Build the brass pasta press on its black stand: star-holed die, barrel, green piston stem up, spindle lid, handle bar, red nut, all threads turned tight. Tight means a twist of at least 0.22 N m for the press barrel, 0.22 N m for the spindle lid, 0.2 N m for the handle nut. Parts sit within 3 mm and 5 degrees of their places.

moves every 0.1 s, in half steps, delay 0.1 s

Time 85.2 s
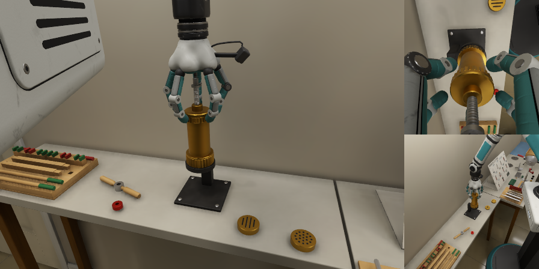C525 R494546387500600500407500463071t500456647i542487647m526535647r474535647l459487647e475397336

R502498498500398500500
R500498498500428500500
R500500498500470500500
hold
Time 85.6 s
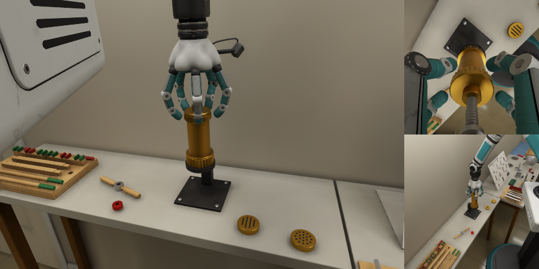C525 R494545387500600500446500416071t500456647i542487647m526535647r474535647l459487647e475397336

hold
Rt500501500i499500500r501499500l501500500
Rt500505500i495501500m497497500r503496500l504501500
Rt500508500i492503500m495494500r505493500l508503500
Rt500507500i493502500m494491500r503495500
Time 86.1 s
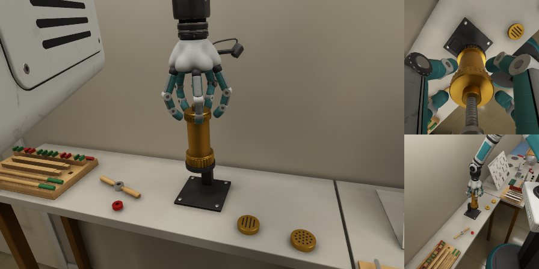C525 R494546387500600500447500415066t500459647i539487647m524534647r476533647l461487647e475397336

Rt500505500i494502500m497496500r503495500l505502500
Rt500505500i495502500m497496500r503496500l505502500
Rt500504499i494502498m496495498r504494498l506502498
Rt500509496i487504494m492489494r508489494l513504494
Rt500513494i483505492m489485492r511485492l518506492
